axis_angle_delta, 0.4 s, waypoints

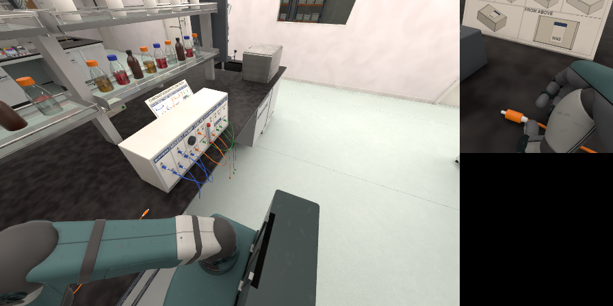R 508 438 827, -2 60 -80, 100 4 0, 12, tips 17 28 106, 17 65 108, 7 44 74. Base. Head -66 46. Camera -27 99 1559, 29 -64 -72, -91 -41 0

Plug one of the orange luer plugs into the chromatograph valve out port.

position: 0.1 2.5 -2.1; rotation: -0.09 -0.02 1.00 1.4; gripper: 1.0; thumb: 0.0 0.2 0.0; index: 0.0 -0.3 0.0; middle: -0.1 0.0 0.0
base: 0.0 0.0 0.0
head: 0.2 0.0
